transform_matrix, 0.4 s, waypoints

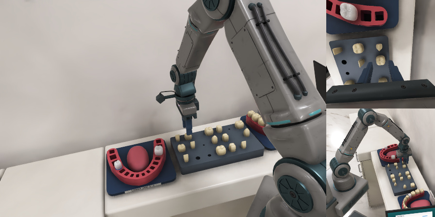R 479 -239 85, 0 0 -100, 73 -69 0, 39. Base. Camera 78 379 627, 54 -66 -52, -81 -58 -11
matrix: 0.686 0.728 0.000 0.479 0.728 -0.686 -0.001 -0.239 0.000 0.001 -1.000 0.085; gripper: 0.039
base: 0.000 0.000 0.000

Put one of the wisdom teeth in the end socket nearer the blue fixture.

matrix: 0.682 0.732 0.003 0.479 0.732 -0.682 -0.003 -0.239 0.000 0.005 -1.000 0.051
